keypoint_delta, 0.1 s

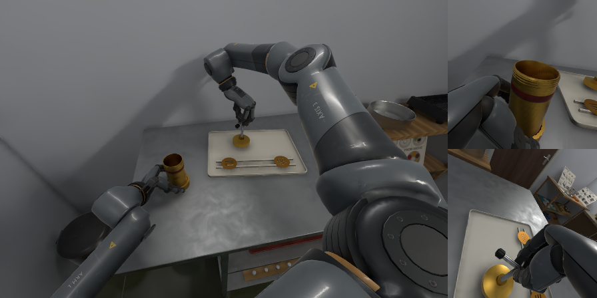R 74 388 589, 0 100 0, 85 0 -52, 3, tips 17 36 123, 24 56 125, 6 55 124, -13 42 57. L -157 489 381, 63 69 35, 44 4 -89, 63, tips 16 -6 123, 27 -82 125, 6 -89 124, -14 -43 57. Base. Head -32 42. Camera 1331, 0 67 74, 100 0 0

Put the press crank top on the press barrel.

R495464496503500497496500503t502517494i499490497m500493497r500499500 L499501501494500512508502485t504461493i501515499m498524495r500500500 B500500500 E500500
